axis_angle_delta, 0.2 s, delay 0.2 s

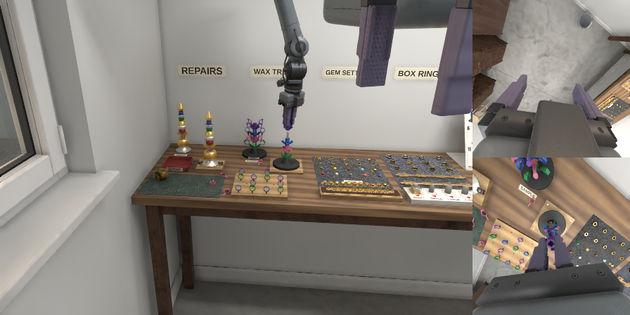R -34 -573 188, 4 -10 -99, -92 -39 0, 18. L 292 448 562, 0 0 -100, 0 -100 0, 94. Base. Camera 514 715 628, -23 -89 -39, -97 25 -1

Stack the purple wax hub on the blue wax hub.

right position: 0.0 0.0 -0.2; rotation: 0.47 -0.88 -0.01 0.3; gripper: 1.7
left position: 0.0 0.0 0.0
base: 0.0 0.0 0.0
